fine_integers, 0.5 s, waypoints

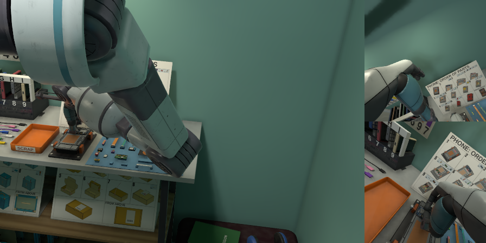R 666 -1 36, 4 0 -100, 100 2 4, 0, tips 24 46 134, 27 71 136, 8 54 93. L 726 -4 509, 0 0 -100, -100 0 0, 119, tips 22 14 152, 30 -130 154, 6 -130 154. Camera -634 -375 707, 91 -1 -42, 2 -100 7
66609,-106,3634,21814,22190,464,0,2402,4576,13416,2727,7071,13608,833,5423,9277,72578,-411,50891,22156,-22194,11,11900,2154,1354,15194,2991,-12970,15356,582,-13020,15446

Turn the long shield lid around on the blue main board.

66601,-117,3478,21817,22193,452,0,2402,4876,13216,2808,6636,13348,839,5356,8562,72602,-409,50872,22154,-22194,8,11900,2154,1354,15194,2991,-12970,15356,582,-13020,15446
